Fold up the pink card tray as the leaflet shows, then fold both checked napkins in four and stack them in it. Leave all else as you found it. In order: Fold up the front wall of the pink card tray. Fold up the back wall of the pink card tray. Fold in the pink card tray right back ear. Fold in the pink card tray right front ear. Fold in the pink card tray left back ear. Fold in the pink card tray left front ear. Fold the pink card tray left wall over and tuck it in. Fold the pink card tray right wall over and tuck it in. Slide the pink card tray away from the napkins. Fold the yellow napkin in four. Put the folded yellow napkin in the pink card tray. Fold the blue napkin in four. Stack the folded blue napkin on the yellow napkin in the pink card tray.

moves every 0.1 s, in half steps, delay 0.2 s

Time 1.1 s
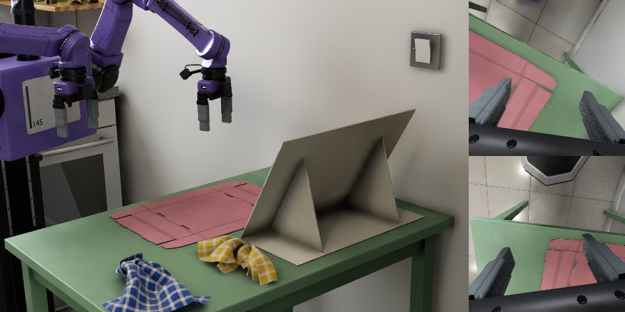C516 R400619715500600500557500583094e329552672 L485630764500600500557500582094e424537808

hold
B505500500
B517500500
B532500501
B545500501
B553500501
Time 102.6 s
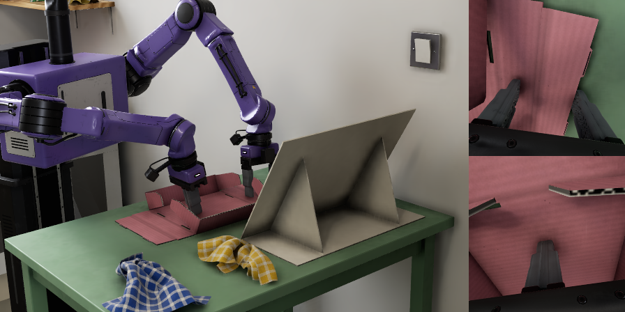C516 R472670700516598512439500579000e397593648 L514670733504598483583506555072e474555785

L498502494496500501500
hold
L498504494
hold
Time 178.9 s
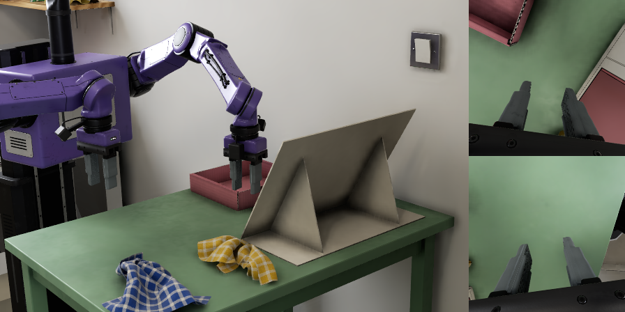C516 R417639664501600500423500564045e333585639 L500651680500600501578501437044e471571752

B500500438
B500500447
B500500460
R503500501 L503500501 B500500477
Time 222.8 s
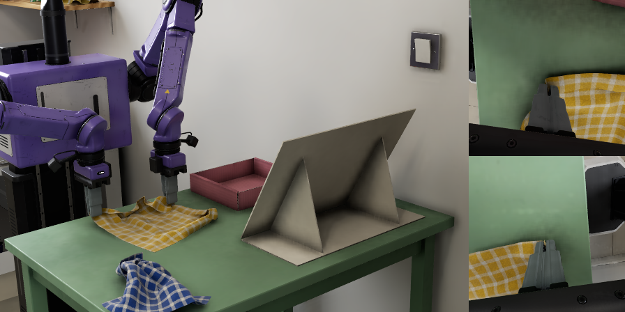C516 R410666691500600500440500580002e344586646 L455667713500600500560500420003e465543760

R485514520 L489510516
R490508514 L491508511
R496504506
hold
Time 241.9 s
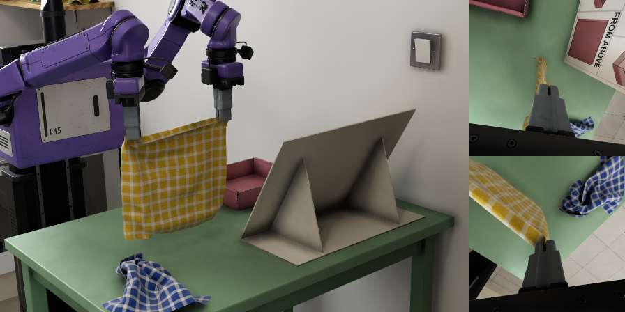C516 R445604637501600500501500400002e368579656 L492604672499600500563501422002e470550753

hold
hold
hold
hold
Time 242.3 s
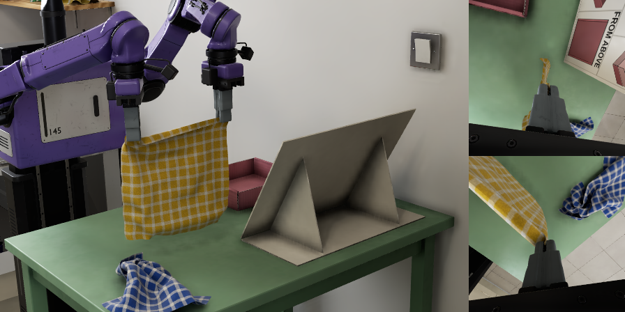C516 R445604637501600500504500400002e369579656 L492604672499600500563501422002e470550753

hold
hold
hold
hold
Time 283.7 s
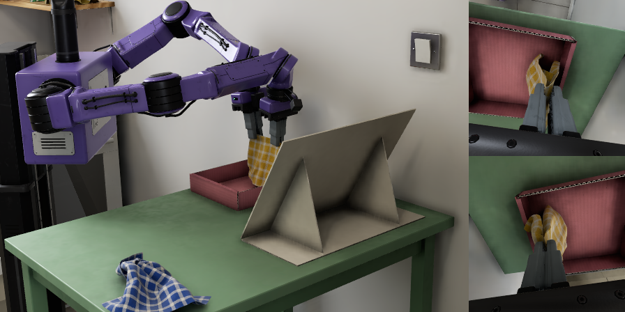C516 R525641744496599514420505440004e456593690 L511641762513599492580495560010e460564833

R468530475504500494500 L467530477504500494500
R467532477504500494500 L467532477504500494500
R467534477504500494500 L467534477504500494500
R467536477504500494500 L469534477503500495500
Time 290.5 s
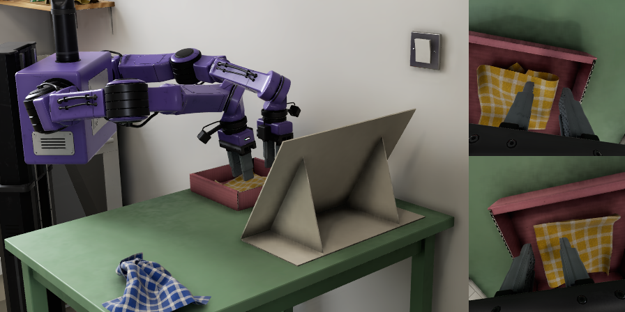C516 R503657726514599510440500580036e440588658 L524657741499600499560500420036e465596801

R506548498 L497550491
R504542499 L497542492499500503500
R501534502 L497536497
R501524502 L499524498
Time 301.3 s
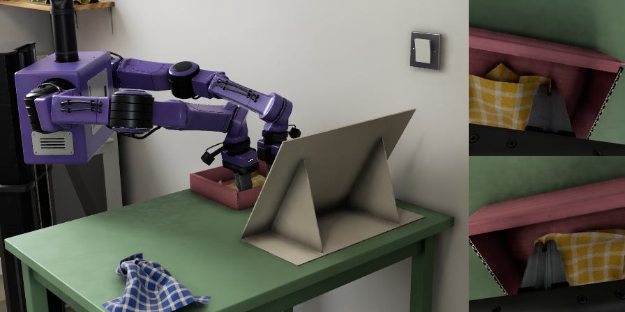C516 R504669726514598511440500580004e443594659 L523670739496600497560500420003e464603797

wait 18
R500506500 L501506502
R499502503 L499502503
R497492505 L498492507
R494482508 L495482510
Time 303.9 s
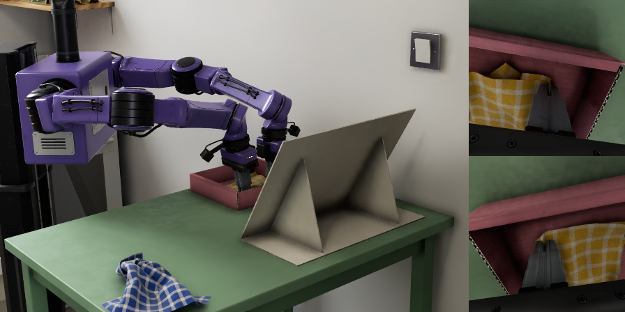C516 R503665728514598511440500580002e442592659 L521666741496600497560500420003e466599803

R491480511 L492480513
R494488508 L492486509
R497494503
hold
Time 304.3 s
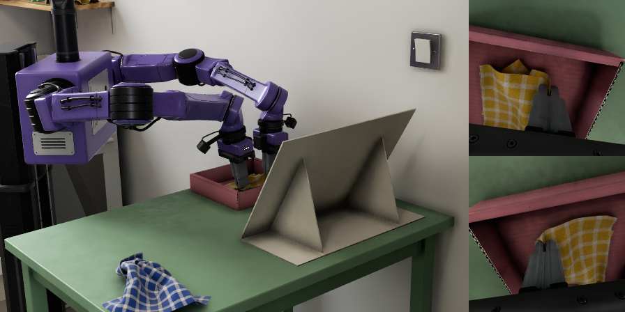C516 R501662730514598511440500580002e442589660 L520662743496600497560500420003e467595808

hold
R500500500
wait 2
R497494503 L497496505
R494488508 L494488508
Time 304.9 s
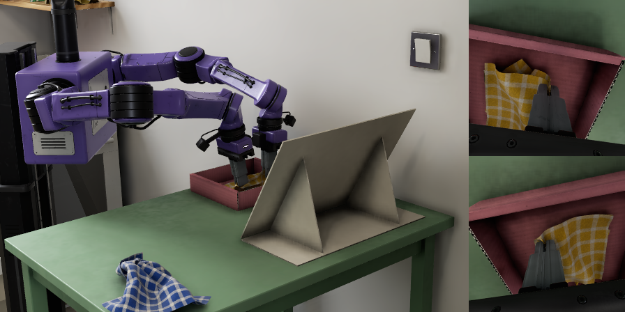C516 R501661730514598511440500580002e442589660 L519662744496600497560500420003e467594808

R487474517e502490506 L489472516
R479460526e500482506 L481458525
R475450532e501476510 L477448533
R473446534e499470511 L474446536
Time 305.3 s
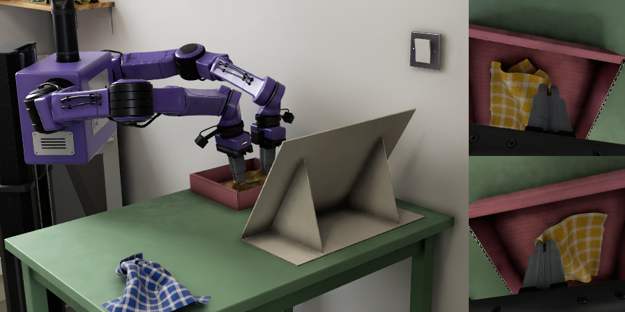C516 R499658732514598511440500580002e442587661 L518658746496600497560500420003e468591813

R473446534e501468515 L473444534
R475444534e501470515 L475444534
R477442531e499466515 L477442531
R478440530e499468515 L478440530
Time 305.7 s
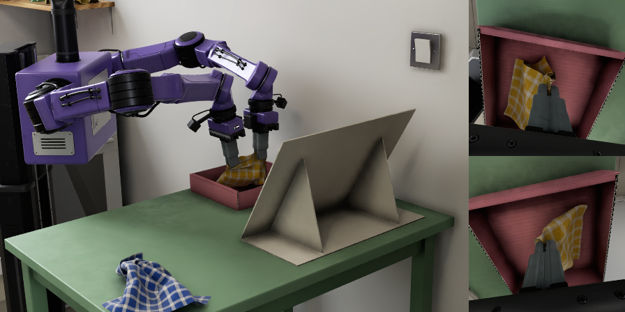C516 R495648738514598511440500580002e442582663 L513648752497600497560499420003e468583822

R480440528e497466516 L480438528
R478440528e497468518 L480436528
R479440526e495466516 L480438528
R481444525e494468515 L479442526
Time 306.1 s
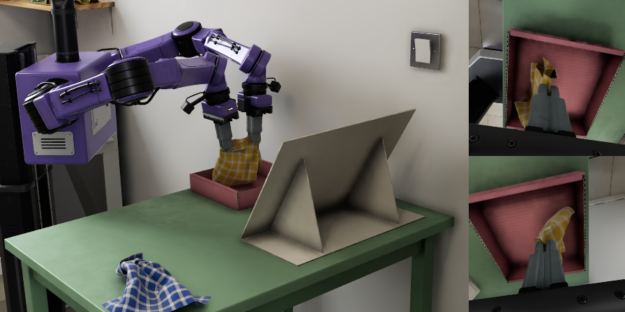C516 R491637744514598511440500580002e442576665 L510637757496600497560500420003e466577829

R485456520e498478513 L484456520
R490472514 L490472514
R496486506 L496486508
hold
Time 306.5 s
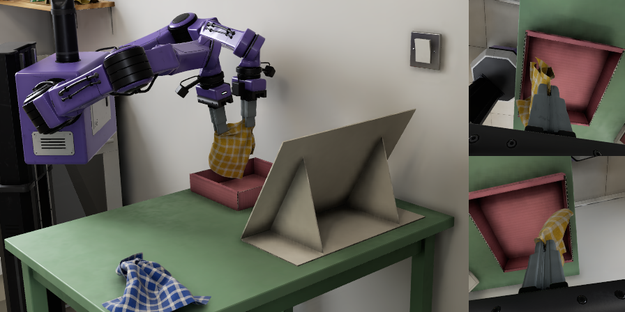C516 R488629747514598511440500580002e441571667 L506629761496600497560500420003e464572833

hold
hold
hold
hold
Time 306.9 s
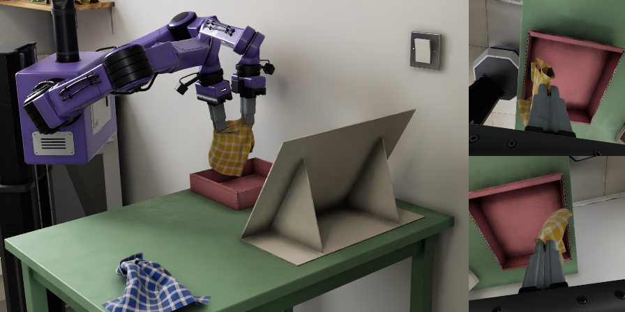C516 R488628747514598511440500580002e441571668 L506628761496600497560500420003e463572834

hold
hold
hold
hold
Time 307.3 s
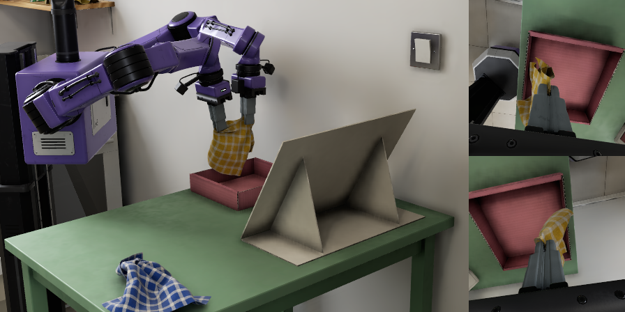C516 R488628747514598511440500580002e441571668 L506628761496600497560500420003e463572834

hold
hold
hold
R499502498 L501502497
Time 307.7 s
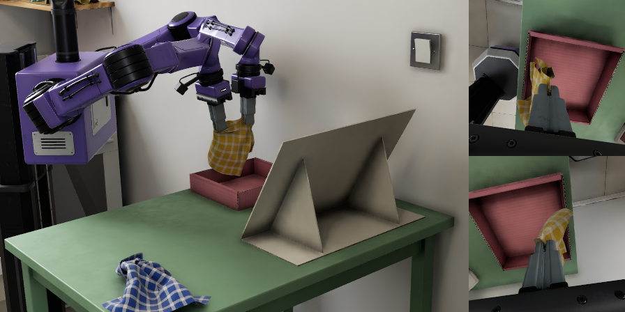C516 R488628747514598511440500580002e441571668 L506628761496600497560500420003e463572834

R501504497 L503504497
R504512492 L506512492
R509520489 L507518489
R509528489 L507528489e509520491
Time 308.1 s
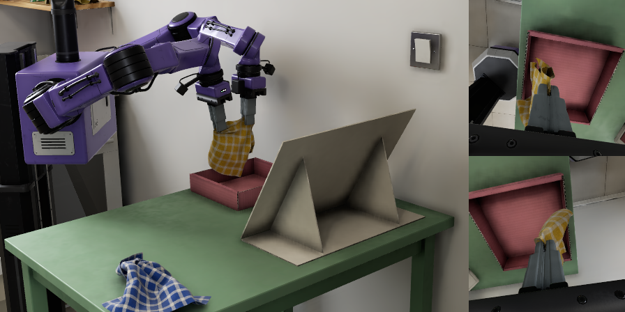C516 R488629747514598511440500580002e441571667 L507629761496600497560500420003e464572833

R506532492 L506534492
R501540497 L501540497
R499544503 L499544503
R498546501 L499544503
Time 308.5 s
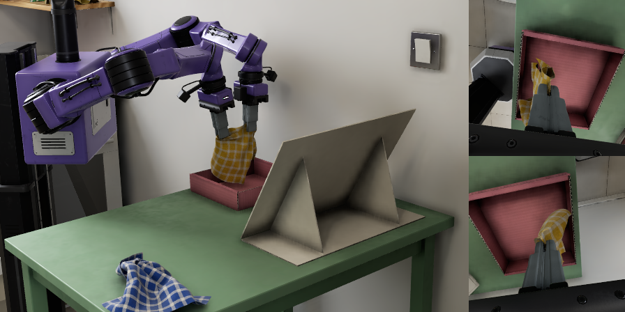C516 R490635745514598511440500580002e442574666 L508635759496600497560500420003e465575831

R501542496e508522497 L503542497
R509538484e506528492 L510538486
R517534475 L517534475
R522532470 L522532470
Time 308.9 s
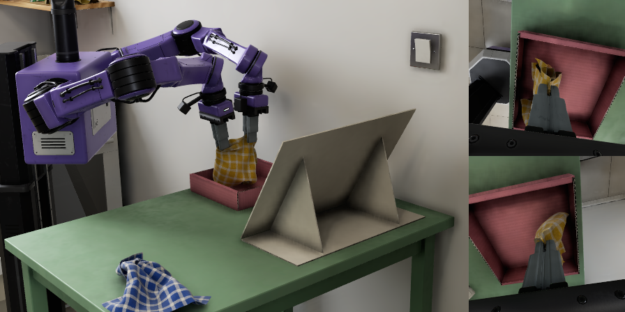C516 R490642745514598511440500580002e443578666 L508642759496600497560500420003e466579831

R523530469 L523530469
R522532470 L523532469
R523534469 L523534469
R523536467 L522538470
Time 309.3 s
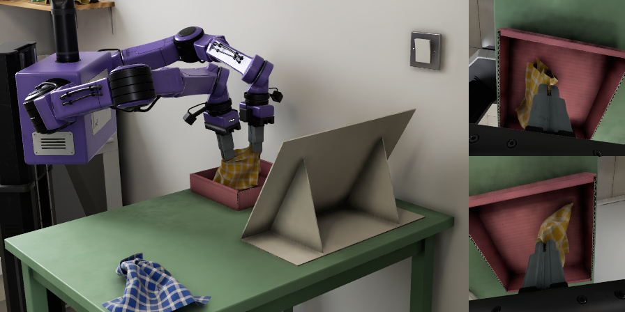C516 R495649739514598511440500580002e442582663 L513649752495600497560501420003e468583824

R523538467 L522538470
R521538468e497528486 L522538470
R522540470 L523538469
R522536472 L522538472
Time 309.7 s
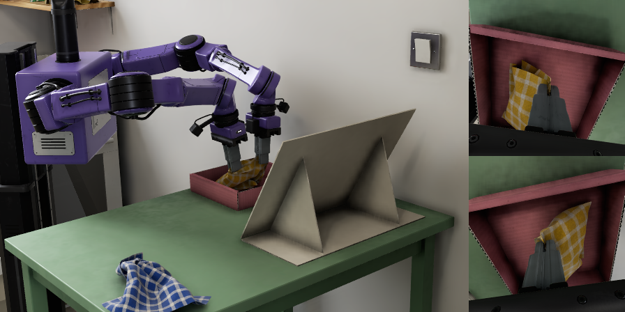C516 R498655734514598511440499580002e442586661 L516655748495600497560500420003e468589815

R520536472 L521536474
R517534475 L519534475
R515534476 L518532477
R516532478 L516532478
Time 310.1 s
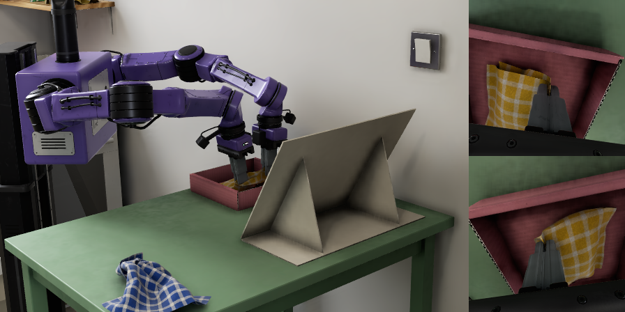C516 R502661729513598511440499580002e442590660 L520661743495600497560500420003e467595806

R515530480 L515530480
R511526484 L513528483
R508522487e502514499 L511522488
R506516492e499512496 L506514492
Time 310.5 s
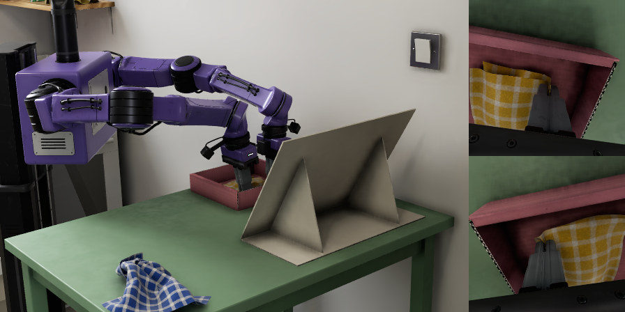C516 R505667725514598511440499580002e442592659 L523667739495600497560500420003e464601797

Re499508498 L503508495
R501504497 L502504499
hold
hold
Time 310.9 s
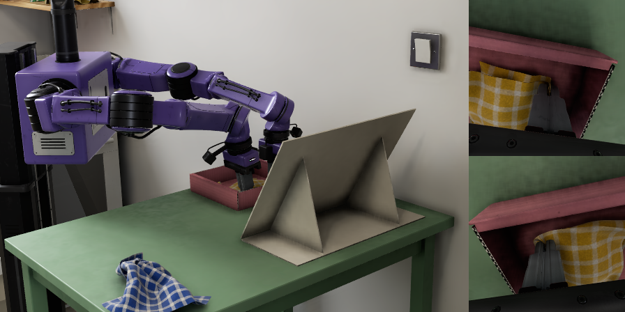C516 R505668724514598511440499580002e442594659 L523669738496600497560500420003e462604794

hold
R501502497498500501514 L502500499500500500513
R501502497498500501520 L503502497500500500519
R503502497
R503498497 L501500496
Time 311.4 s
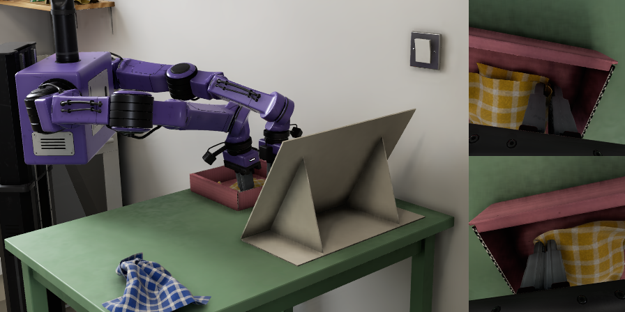C516 R505669724514599510440500580022e442594659 L524669738496600497560500420022e462604793

R501492497 L501490497
R499482498 L501482497
R497468499 L503466501
R497452499 L501452502
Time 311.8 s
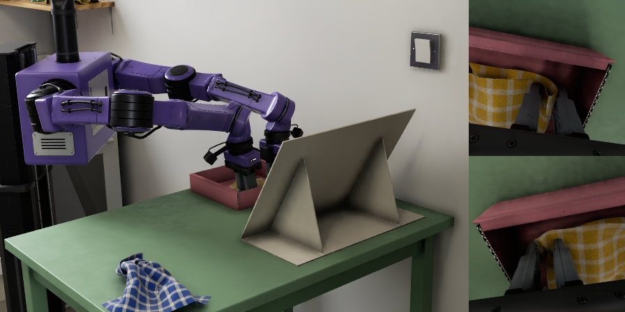C516 R506668724514599510440500580022e442593659 L524668737496600497560500420022e461605791

R496436501e489474493 L502436506
R493424504e490472495 L499426509
R486422509e487470494 L495420516
R481426513e489466497 L492426521
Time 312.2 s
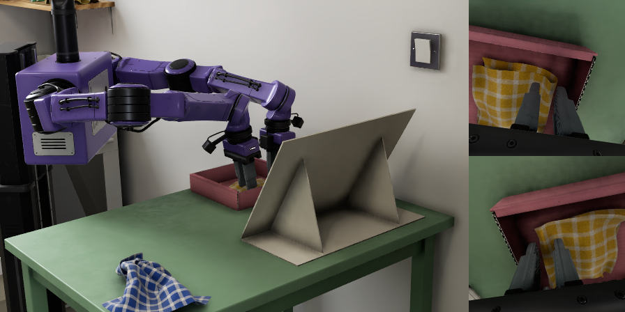C516 R505658724514598510440500580022e440589658 L524658738496600497560500420022e462599794

R485450511e494476500 L494448519
R492474507 Le506490519
hold
hold
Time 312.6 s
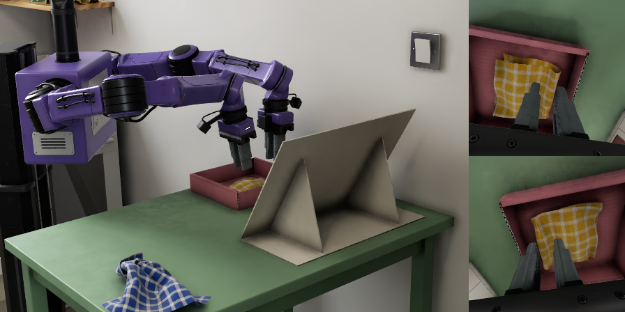C516 R502648725514598510440500580022e439584658 L523648741496600497560500420022e464592800

hold
R501500502500498500500 L499500503500496500500
R503500501500492500503 L497500505500492500503
R509504501500480500500 L496502512500480500500
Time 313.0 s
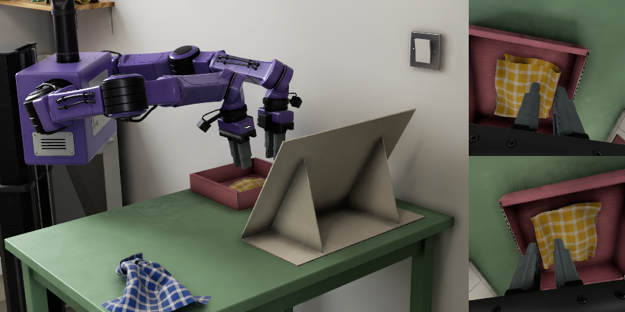C516 R503648725514599510440500580022e439585658 L523648741496600497560500420022e465592801

R515506499500470500500 L496504518500470500503
R517506501500462500500 L494504525500462500500
R519504500500460500503 L492504528499458503500
R520504502499458498500 L490504527499456503500
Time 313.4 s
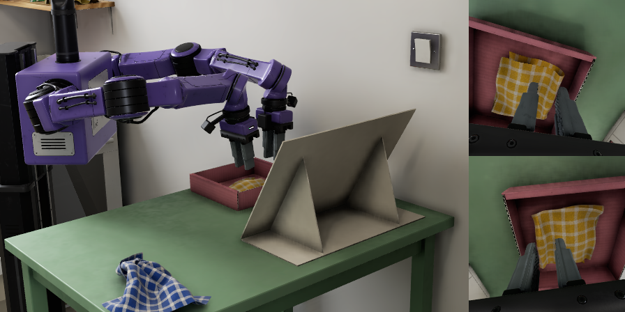C516 R505648725512599512428500569025e440586658 L523648744497600496572500430026e466590806

R522506501499456498500 L489504525501456502504
R522504503500456500500e518522515 L491504522500456500500
R525504506500456500504 L490504520500456500500e503484535
R526504508500458500500 L490502520500456500500e503486533
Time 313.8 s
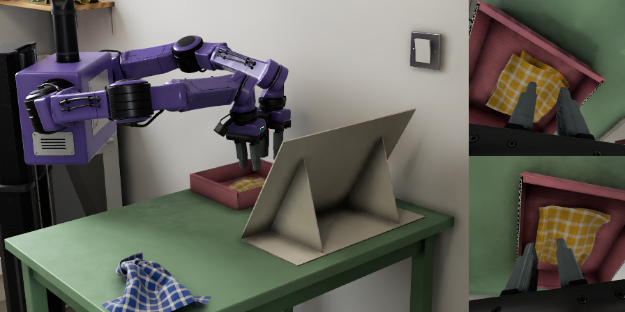C516 R508649726508599515412500548028e443589660 L521649748497600495588500452030e467586814

R526504508500458500500 L487502519501458502504
R524502509500458500500 L487502519500458500500
R524502509499458498504 L487504517500458500500
R523504511499458498500 L487504517500458500500
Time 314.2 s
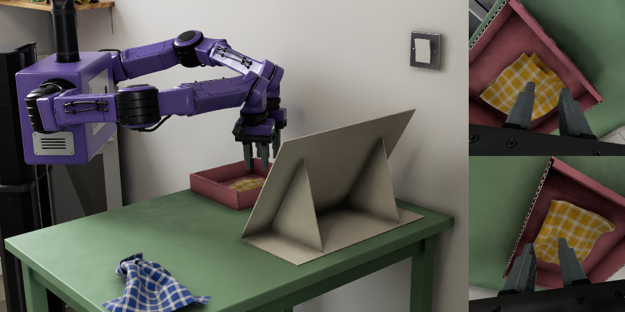C516 R513650727503599516403500523032e446592665 L519650751499600495597500477034e467583819

R523506513500456500500 L487504513501458502503
R526506515500456500500 L489506510501456502500
R527506516500458500503e521522539 L489506510500456500500
R525506517500458500500 L489506510500458500500e496486514
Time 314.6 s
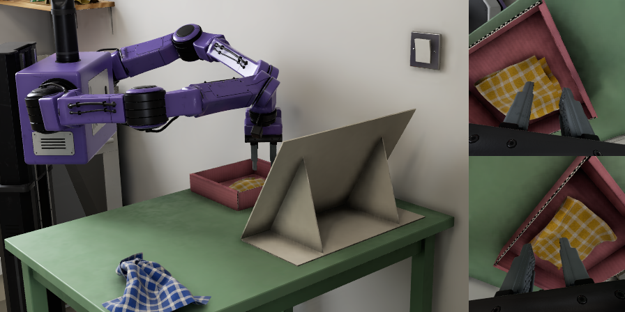C516 R517651729499599517400500496036e450594671 L517651754500600495600500504037e466579822

R523506518500458500500 L489506510500458500503
R523508520502458499500 L488508508500458500500
R524510522502458499500 L490510508498456501500
R525512523504456499500 L491512505498456501500
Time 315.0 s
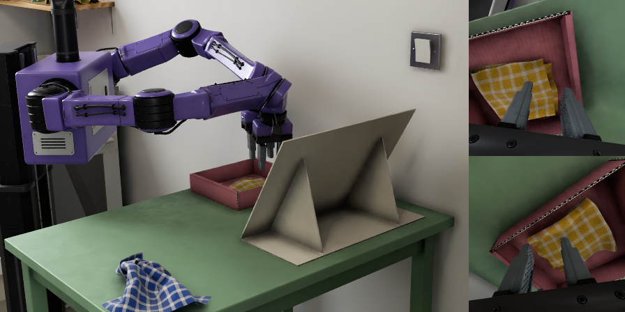C516 R522652732494598516404499470039e454598679 L515652756501600495595500530040e466576824

R521516525504458501503 L491514505498458501500
R518522523503462501500 L493518504497464499500
R513526519503470501500 L495526504499470498503
R508532512502482499500 L496534501e504512499
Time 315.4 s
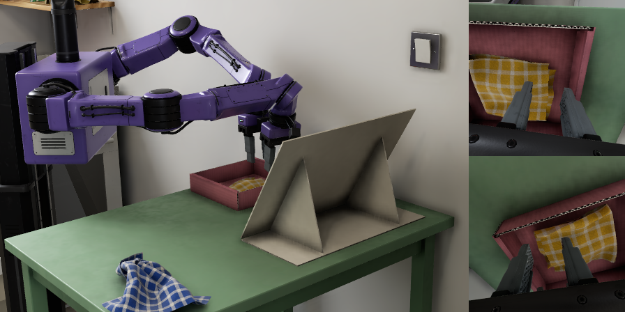C516 R526655737488598516417499445042e457601689 L513655757503600494583501555040e465574824

R503536508 L497536499500492500500
R501530502 L499530498
R501520502 L502518499
L500508500
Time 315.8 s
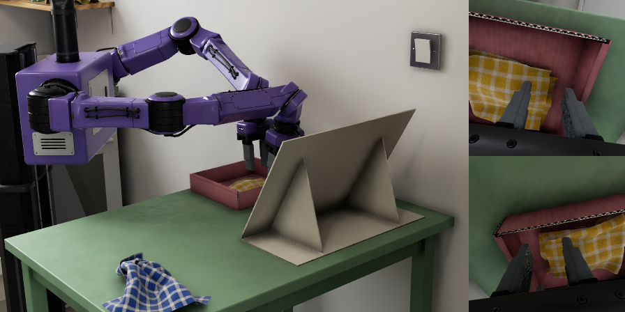C516 R526660738488598516420500440042e458604693 L513661757504600495580500560043e465576824

hold
hold
hold
R497504499 L499504498
R498510501 L499510498
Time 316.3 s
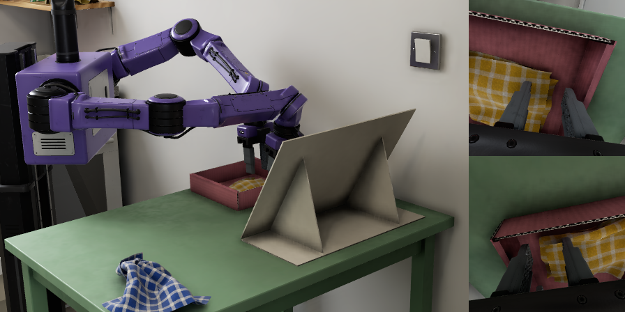C516 R527662738488598516420500440042e458604693 L513662757504600494580500560043e466576824

R496522501501500502500 L499522498503500501500
R498530501503500501500 L499530498
R498532501503500501500 L500534500
R498528501 L500528500
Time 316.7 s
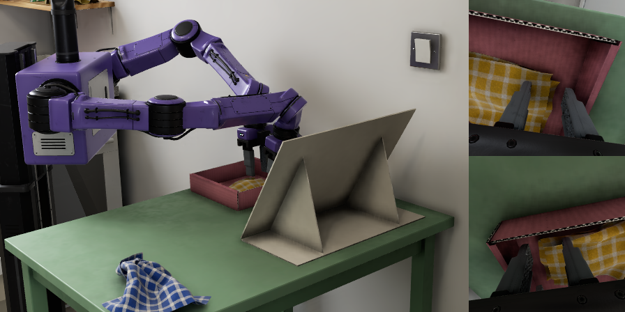C516 R526665738487598517420500440042e457606693 L513665756503600495580500560043e466578822

R498520501 L498520501
R498512501 L498510501500500500500
R500506500 L500506500
hold
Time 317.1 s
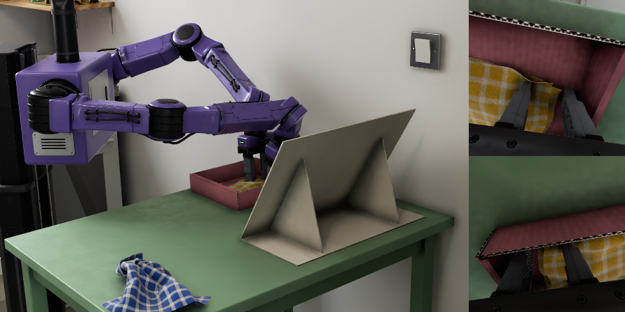C516 R526669739487598518420500440042e457607693 L513669756503600495580500560043e467580822

hold
hold
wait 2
R500502500 L500502500
R501504502500500500493 L500504500500500500492
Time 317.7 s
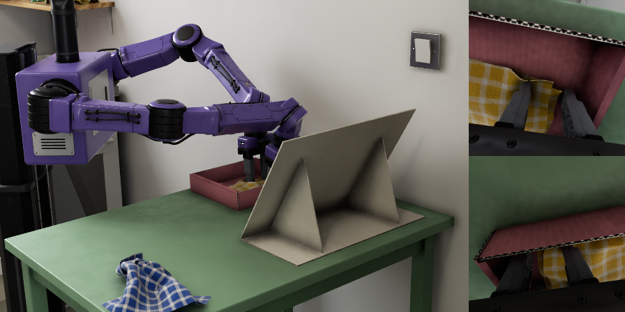C516 R526669738487598518420500440042e457608693 L513669756503600495580500560043e467580821

hold
hold
R500504500
L500504500
R500506500 L500506500
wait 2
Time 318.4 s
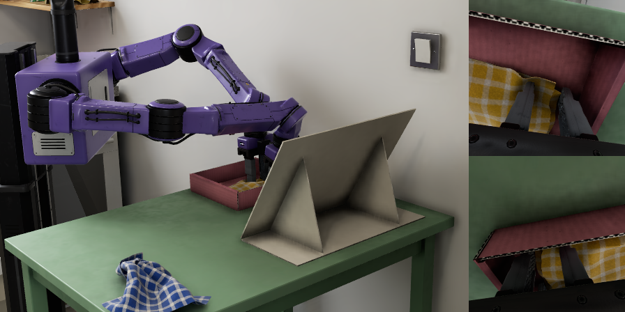C516 R526669738487598517420500440035e457608693 L513670756503600495580500560035e467580821

R501506502501500502493 L502506499500500500490
L502506499500500500490
hold
L503506501
R501506502502500499490 L503506501502500499494
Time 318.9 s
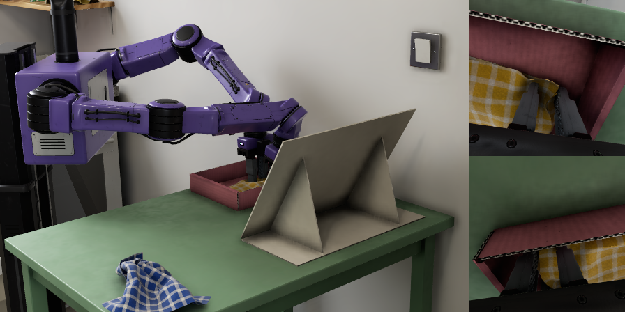C516 R526669738486598517420499440028e458608694 L512670756503600495580501560026e467581821

R501506502502500499490
L503508501500500500493
L503508501500500500500
R501506502500500500493 L503506503500500500492
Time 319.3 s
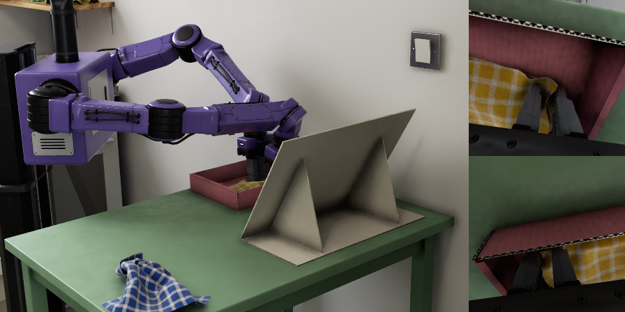C516 R526669739487598518420500440019e457608694 L512670756503600495580500560019e467581821

hold
L503508501
R503508501
R503508501500500500494 L503506501502500499494
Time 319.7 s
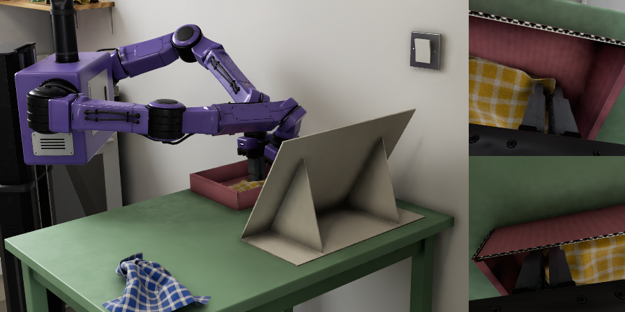C516 R525669739487598517420500440012e457608693 L513670756503600495580501560012e467581821

R503506501500500500494 L503506501500500500494
R502506499500500500495 L500508500
L500508500
R502508499
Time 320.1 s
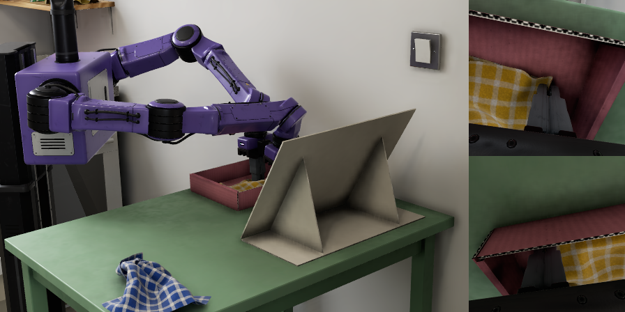C516 R526669739487598517420500440003e457608693 L513670756503600495580501560004e467581821

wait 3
R502508499501500502500
hold
L500506500
hold
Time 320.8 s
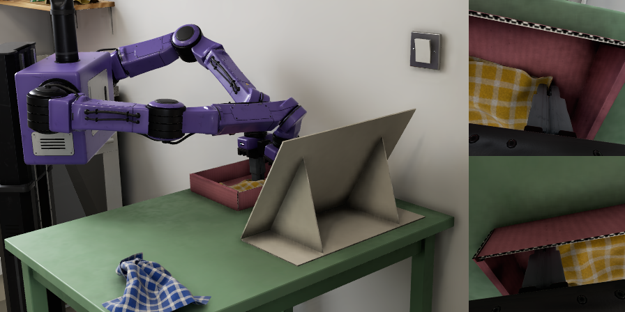C516 R526669739487598517420500440002e458608694 L513670756503600495580501560004e467581821

L500508500
hold
R500506500
hold
R502508499
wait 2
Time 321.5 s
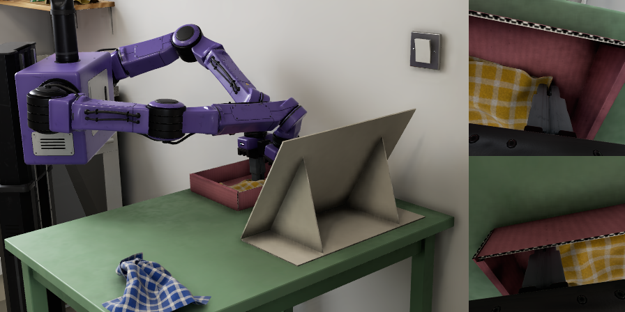C516 R526669739487598517420500440002e457608694 L513670756503600495580501560004e467580821

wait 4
R502506499
hold
hold
R500508500
hold
hold
R502506499
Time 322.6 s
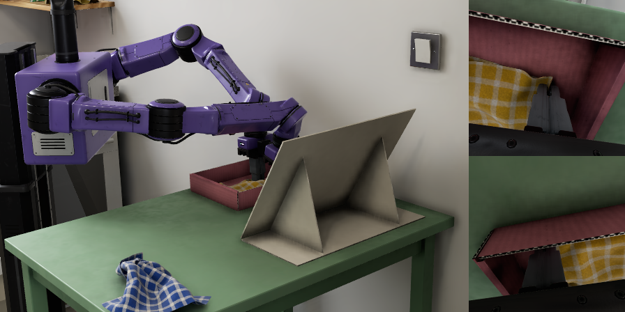C516 R526669739487598517420500440002e457608694 L513670756503600495580501560004e467581821

hold
hold
R500508500
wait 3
R502506499
hold
R502508499
hold
L500506500
hold
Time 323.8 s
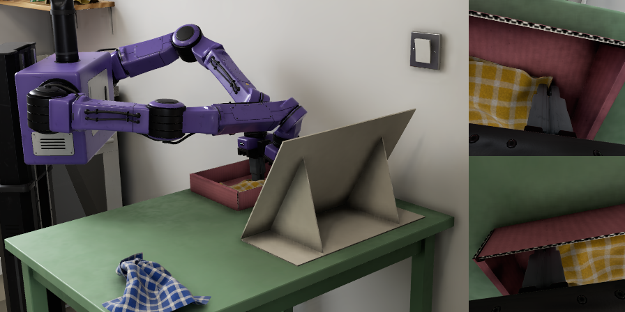C516 R526669739487598517420500440002e457608694 L513670756503600495580501560004e467581821

L500508500
hold
R502506499
hold
hold
R500508500
hold
hold
R502506499
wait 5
